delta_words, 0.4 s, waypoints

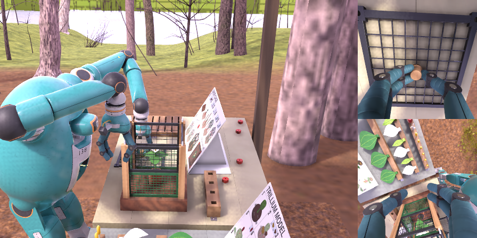R -179 630 1135, 0 100 0, -94 0 34, 40, tips 0 -29 145, 12 28 146, -12 28 147. L -160 949 1762, -1 100 -1, -100 -1 5, 11, tips 0 14 145, 12 -15 147, -12 -13 146. Base. Camera 974, 1 40 92, 100 -2 0

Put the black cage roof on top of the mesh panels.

R right 0 close 1t500500500i500499500m500500500 L right 2 up 27 away 1 close 11t500480490i500517493m500515493 B500500500
